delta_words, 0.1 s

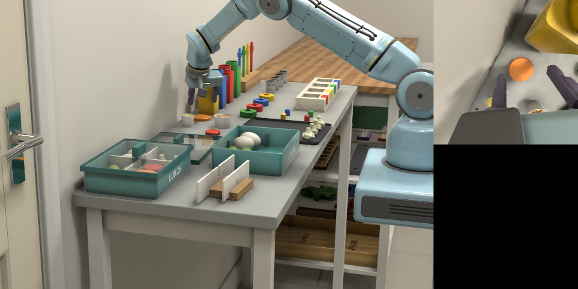R -69 455 2057, -17 92 34, 91 1 42, 64. Base. Camera 516, 0 28 96, 100 0 0

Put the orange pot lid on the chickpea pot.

R down 4 tipaway 0 B500500500
